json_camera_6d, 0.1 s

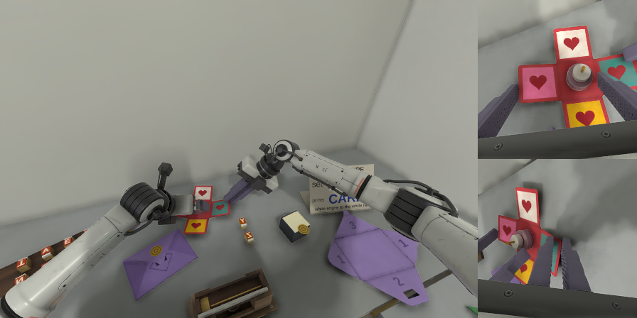R -32 139 671, -64 62 45, 76 53 37, 14. L -170 160 632, 7 29 95, 100 -7 -5, 128. Base. Camera 1282, 0 -82 -58
{"right": {"position": [-0.032, 0.139, 0.671], "rotation": [0.007, -0.583, 0.813, 0.765, 0.527, 0.371], "gripper": 0.014}, "left": {"position": [-0.170, 0.160, 0.632], "rotation": [-0.051, -0.954, 0.294, 0.996, -0.068, -0.050], "gripper": 0.128}, "base": [0.000, 0.000, 0.000]}

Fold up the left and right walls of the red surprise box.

{"right": {"position": [-0.032, 0.139, 0.671], "rotation": [0.006, -0.583, 0.812, 0.764, 0.527, 0.372], "gripper": 0.009}, "left": {"position": [-0.170, 0.160, 0.632], "rotation": [-0.051, -0.954, 0.294, 0.996, -0.069, -0.051], "gripper": 0.128}, "base": [0.000, 0.000, 0.000]}
